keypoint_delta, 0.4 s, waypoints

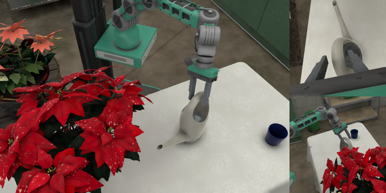R 211 895 720, -7 91 -42, -69 26 67, 55. Camera 1163, 0 77 64, 100 1 0

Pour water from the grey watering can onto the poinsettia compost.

R500488506
